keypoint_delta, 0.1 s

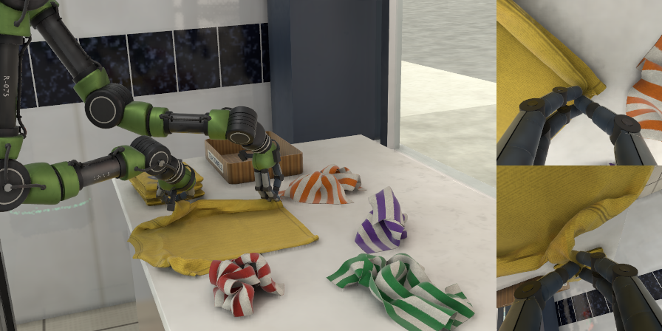R -222 562 1524, -22 67 71, -97 -21 -10, 0, tips 0 -8 145, 12 5 147, -12 5 147. L 37 596 1590, 13 99 4, 61 -11 79, 0, tips 0 2 143, 12 -5 146, -12 0 146. Base. Camera 644, -2 30 95, 100 5 0

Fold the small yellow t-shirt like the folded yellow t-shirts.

R504508482507505498498502498t500525486i500480490m500481490 L502503490504499504498500497t500479487i500519490m500517490
